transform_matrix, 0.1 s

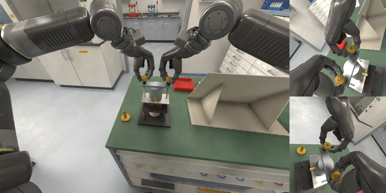R 489 52 236, 0 -1 -100, 56 83 -1, 20, tips 17 29 125, 24 63 125, 6 65 125, -10 41 58, -21 41 52. L 473 150 237, 0 0 -100, -87 50 0, 20, tips 14 -29 124, 24 -64 125, 6 -63 125, -9 -41 57, -22 -41 52. Base. Head 18 37. Camera 116 28 463, 71 24 -66, 30 -95 -2
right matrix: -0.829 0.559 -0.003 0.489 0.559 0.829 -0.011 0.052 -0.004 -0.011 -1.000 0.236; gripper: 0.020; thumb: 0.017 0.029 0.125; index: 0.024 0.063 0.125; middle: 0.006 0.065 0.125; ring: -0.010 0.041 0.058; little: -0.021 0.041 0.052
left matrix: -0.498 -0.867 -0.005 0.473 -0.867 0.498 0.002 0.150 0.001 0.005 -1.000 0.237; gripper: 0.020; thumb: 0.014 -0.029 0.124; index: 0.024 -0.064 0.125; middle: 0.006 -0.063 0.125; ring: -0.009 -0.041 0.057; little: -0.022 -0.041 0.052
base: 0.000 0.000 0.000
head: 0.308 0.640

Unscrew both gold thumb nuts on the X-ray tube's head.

right matrix: -0.998 0.069 -0.001 0.490 0.069 0.998 -0.005 0.052 0.001 -0.005 -1.000 0.237; gripper: 0.005; thumb: 0.017 0.046 0.119; index: 0.023 0.058 0.123; middle: 0.006 0.058 0.122; ring: -0.010 0.042 0.056
left matrix: 0.003 -1.000 -0.003 0.474 -1.000 -0.003 0.000 0.149 0.000 0.003 -1.000 0.237; gripper: 0.005; thumb: 0.017 -0.045 0.119; index: 0.023 -0.056 0.123; middle: 0.005 -0.057 0.122; ring: -0.010 -0.042 0.057; little: -0.021 -0.042 0.051
